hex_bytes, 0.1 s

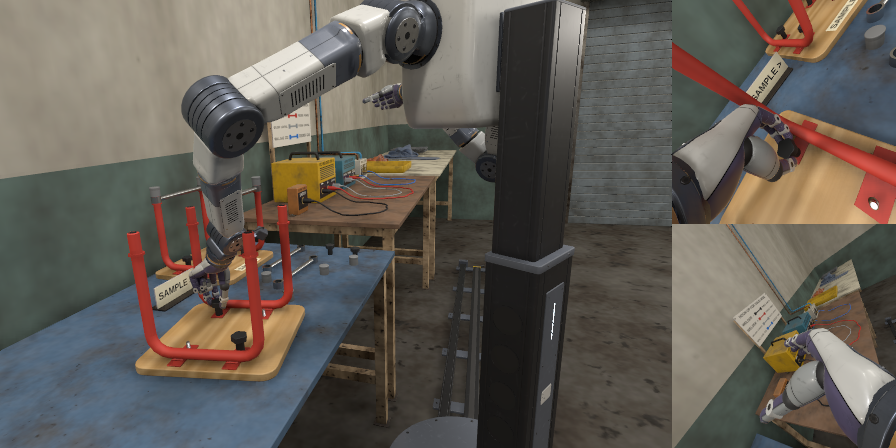R 122 -58 1479, -90 25 36, 34 -11 93, 96, tips 15 -12 123, 21 106 124, 4 106 125, -13 107 122, -28 104 102. L -311 424 933, 0 100 0, 74 0 -68, 24, tips 15 -27 124, 24 -65 126, 6 -67 126, -10 -41 57, -22 -41 52. Base. Camera 1201, -1 25 97, 100 4 0

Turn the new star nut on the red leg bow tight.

8008008008008008000008008008008008008008008008008008008008008008008037FC8008007FC80FBB180082F8078077D78078007DE80780380A80D800800800800800800
